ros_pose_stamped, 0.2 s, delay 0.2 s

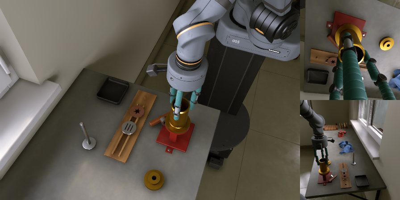R 473 -125 167, 0 0 -100, 50 86 0, 54. Base. Camera 929 -47 826, -55 -21 -81, -37 93 1
pose: {position: {x: 0.4731, y: -0.1252, z: 0.1673}, orientation: {x: -0.261, y: -0.965, z: -0.001, w: 0.000}}
gripper: {position: 0.0543}
base: {forward: 0.0000, left: 0.0000, turn_left: 0.000}

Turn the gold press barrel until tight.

pose: {position: {x: 0.4731, y: -0.1252, z: 0.1678}, orientation: {x: -0.270, y: -0.963, z: -0.001, w: 0.000}}
gripper: {position: 0.0655}
base: {forward: -0.0001, left: 0.0000, turn_left: 0.000}
